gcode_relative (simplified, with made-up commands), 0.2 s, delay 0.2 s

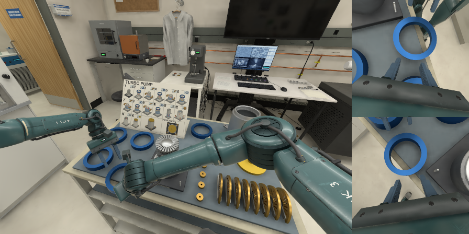R 340 230 58, 26 39 -88, 83 -56 0, 51. L 433 367 56, -26 -38 -89, -82 57 0, 50. Base. Head 11 34. Camera 116 18 552, 81 16 -57, 20 -98 0

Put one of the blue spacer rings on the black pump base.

T1 G91 G1 X1.4 Y3.5 Z-12.2
T2 G91 G1 X-0.9 Y-0.3 Z-11.0
